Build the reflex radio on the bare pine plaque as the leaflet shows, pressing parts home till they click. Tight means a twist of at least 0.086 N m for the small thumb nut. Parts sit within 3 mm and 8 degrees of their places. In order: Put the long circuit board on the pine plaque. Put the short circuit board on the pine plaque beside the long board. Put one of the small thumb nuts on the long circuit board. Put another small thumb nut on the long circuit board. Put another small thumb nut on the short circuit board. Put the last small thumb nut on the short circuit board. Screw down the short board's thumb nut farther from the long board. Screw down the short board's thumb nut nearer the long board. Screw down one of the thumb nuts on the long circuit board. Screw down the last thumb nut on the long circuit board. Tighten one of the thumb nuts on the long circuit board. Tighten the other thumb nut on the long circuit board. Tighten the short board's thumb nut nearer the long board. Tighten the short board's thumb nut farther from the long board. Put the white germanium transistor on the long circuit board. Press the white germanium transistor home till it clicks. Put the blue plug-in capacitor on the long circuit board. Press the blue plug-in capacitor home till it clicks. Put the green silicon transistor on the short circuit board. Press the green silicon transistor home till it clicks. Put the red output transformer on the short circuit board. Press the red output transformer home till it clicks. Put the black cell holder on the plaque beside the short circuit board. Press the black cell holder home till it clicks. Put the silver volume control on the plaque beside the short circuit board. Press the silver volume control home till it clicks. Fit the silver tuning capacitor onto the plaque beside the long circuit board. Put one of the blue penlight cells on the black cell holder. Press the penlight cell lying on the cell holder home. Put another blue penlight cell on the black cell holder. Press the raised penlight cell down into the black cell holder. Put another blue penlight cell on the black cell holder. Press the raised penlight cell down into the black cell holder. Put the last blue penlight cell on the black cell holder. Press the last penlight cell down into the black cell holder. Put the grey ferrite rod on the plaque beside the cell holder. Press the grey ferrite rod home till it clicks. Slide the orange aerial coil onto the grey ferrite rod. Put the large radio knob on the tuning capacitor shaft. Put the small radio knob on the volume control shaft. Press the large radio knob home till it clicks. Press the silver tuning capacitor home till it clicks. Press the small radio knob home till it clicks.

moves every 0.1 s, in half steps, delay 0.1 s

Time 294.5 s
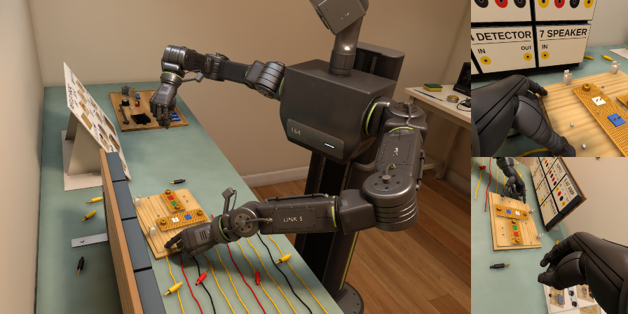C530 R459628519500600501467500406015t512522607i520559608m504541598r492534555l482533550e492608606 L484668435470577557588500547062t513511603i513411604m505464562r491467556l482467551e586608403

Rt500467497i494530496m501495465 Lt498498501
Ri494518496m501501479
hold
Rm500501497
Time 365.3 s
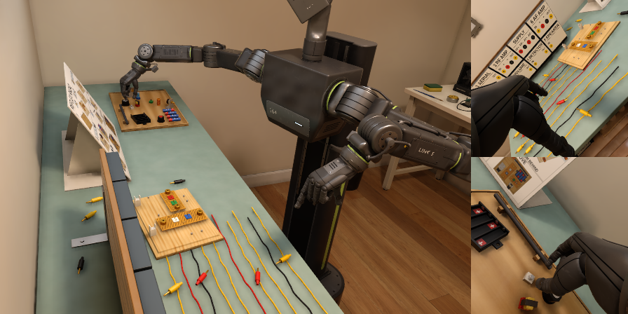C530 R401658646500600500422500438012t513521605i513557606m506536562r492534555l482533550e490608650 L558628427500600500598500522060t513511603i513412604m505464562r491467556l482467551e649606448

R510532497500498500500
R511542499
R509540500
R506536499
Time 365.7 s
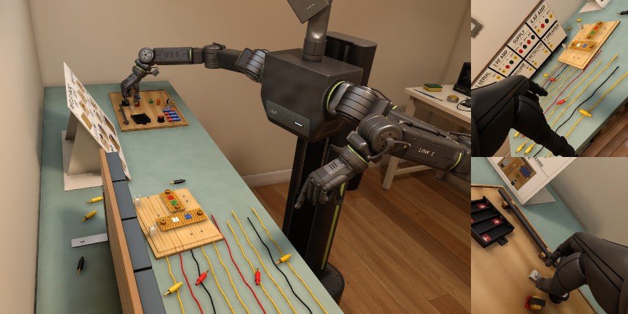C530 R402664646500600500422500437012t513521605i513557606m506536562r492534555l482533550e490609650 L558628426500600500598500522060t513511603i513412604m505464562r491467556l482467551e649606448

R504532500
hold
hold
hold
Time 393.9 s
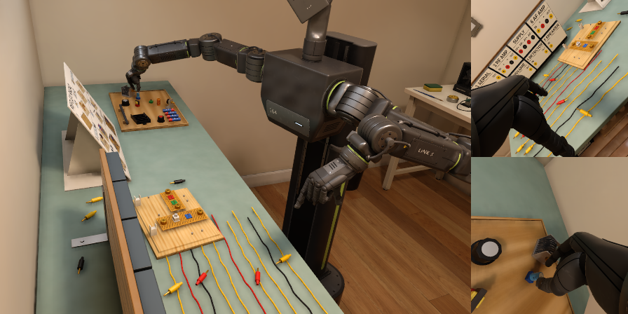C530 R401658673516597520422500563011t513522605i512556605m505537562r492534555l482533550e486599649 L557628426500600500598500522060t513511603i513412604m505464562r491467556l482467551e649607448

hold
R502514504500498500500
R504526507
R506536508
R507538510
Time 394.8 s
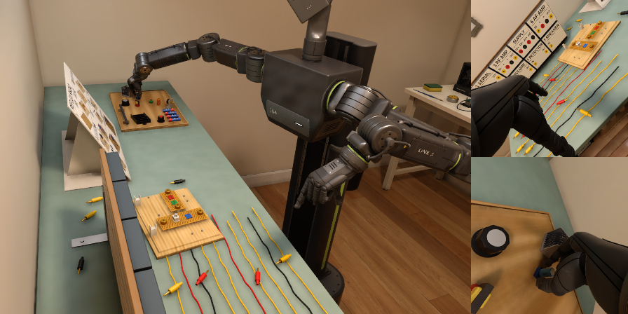C530 R402666675516597520422500562011t513522605i512556605m505537562r492534555l482533550e485599648 L557628426500600500598500522060t513511603i513412604m505464562r491467556l482467551e649607448

hold
hold
hold
Rt500504500i500497500
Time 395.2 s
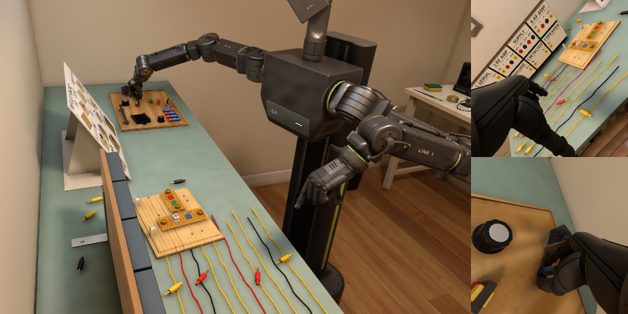C530 R403668675516597520422500562011t513522605i512556605m505537562r492534555l482533550e485600648 L558628426500600500598500522060t513511603i513412604m505464562r491467556l482467551e649607448

Rt500506500i500495500
hold
Rt500505500i501495500
Rt500503499i500497499
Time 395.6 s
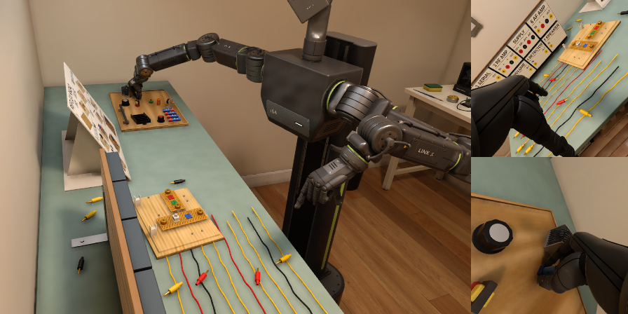C530 R402668675516597520422500562006t513526605i513553606m505537562r492534555l482533550e485600648 L557628426500600500598500522060t513511603i513412604m505464562r491467556l482467551e649607448

Rt501508497i501492497m500500499r500500499l501500499
Rt501513495i502488495m500500497r500500497l501500498
Rt501514495i502487495
Ri502488496m500500497l501500498
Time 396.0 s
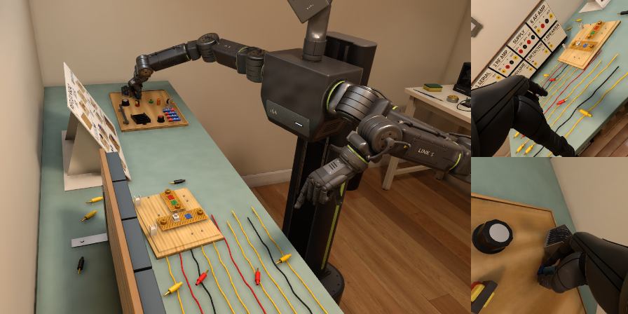C530 R402668675516597520422500562004t513528604i513552605m505537561r492534554l482533549e485600648 L557628426500600500598500522060t513511603i513412604m505464562r491467556l482467551e649607448

R503494501m500500497r500500498l501500498
R503486501r500500498
R503464501m500500497r500500498l500500498
R503448501
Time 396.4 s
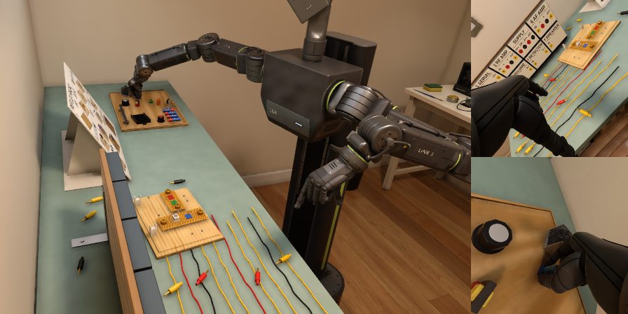C530 R403668675516597520422500562003t513528604i513552605m506537558r492534551l483533546e485600648 L557628426500600500598500522060t513511603i513412604m505464562r491467556l482467551e649607448

R503454501m500500498r500500498l500500498
R502470499m500500498r500500498
hold
Rt502512496m500500498r500501498l500501499
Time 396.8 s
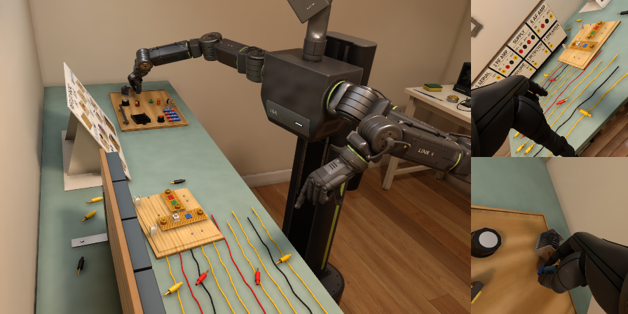C530 R403661675516597520422500562003t513528604i513552605m506537555r492533549l482533544e487599649 L558628426500600500598500522060t513511603i513412604m505464562r491467556l482467551e649607448

hold
hold
hold
hold
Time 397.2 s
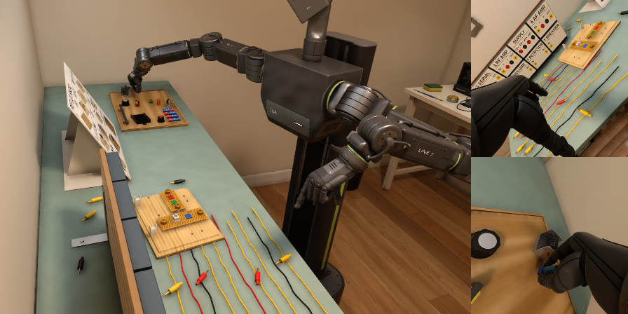C530 R403661675516597520422500562004t513528604i513552605m506537553r492534548l482534543e487599649 L557628426500600500598500522060t513511603i513412604m505464562r491467556l482467551e649607448

Rt501512496m500501499r499501499l500501499
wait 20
R514488469496488500500e522504514
R526478431492476497500e545502527
R543478388487460497500e562500536
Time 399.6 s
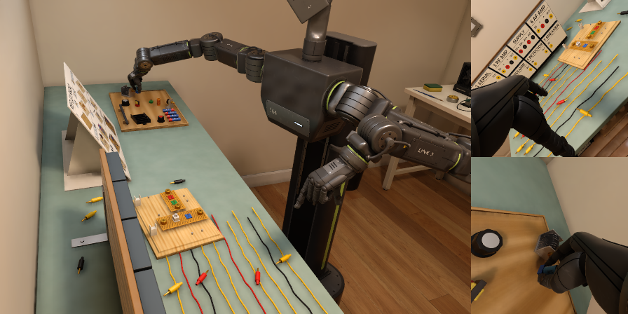C530 R403660673516597520420501560004t513528604i513552605m506538552r491535547l482535543e488599650 L557628426500600500598500522060t513511603i513412604m505464562r491467556l482467551e649607448

R555482357486450498500e570500537
R564490339486444498500e565500533
R568496331485442496500e555500526
R568498326483440497500e543500519
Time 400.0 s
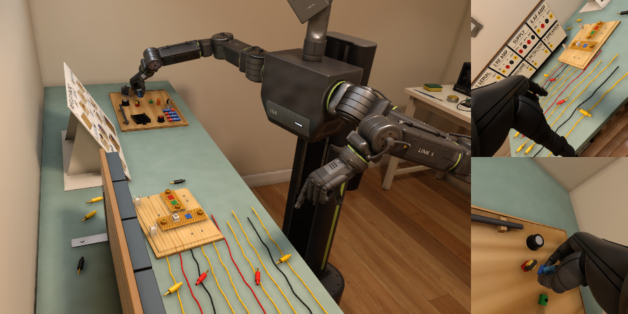C530 R412658649511598517406505534004t513528604i513552605m506538552r491535547l482535543e500599657 L558628426500600500598500522060t513511603i513412604m505464562r491467556l482467551e649607448

R568498326483440497500e530500512
R567498324484438499500e520500508
R568498326484438499500e505502502
R567498324487438500500e495502498
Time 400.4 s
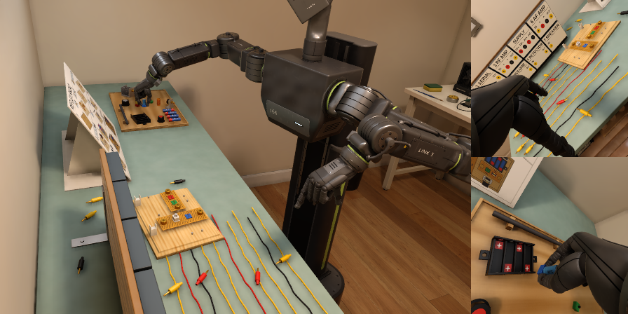C530 R421658625508599513400507506004t513528604i513552605m506538552r491535547l482535543e504599658 L558628426500600500598500522060t513511603i513412604m505464562r491467556l482467551e649607448

R568498326487438500500e480502492
R567498324487438502500e466502485
R568498326487438502500e455502480
R568500326487438502500e441502471
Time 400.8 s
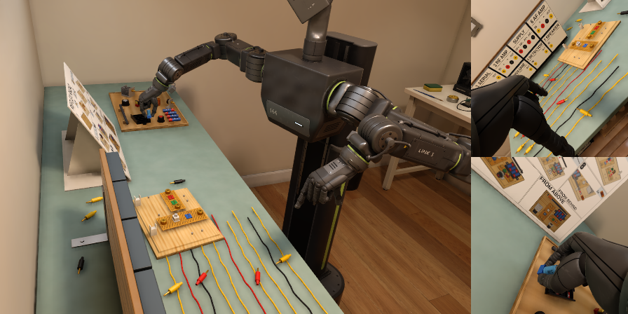C530 R432657594503600508405505469004t513528604i513552605m506538552r491535547l482535543e499599656 L558628426500600500598500522060t513511603i513412604m505464562r491467556l482467551e649607448

R568500326488438504500e428502462
R568500326490436503500
R568498326491436504500
R568498326491436504500
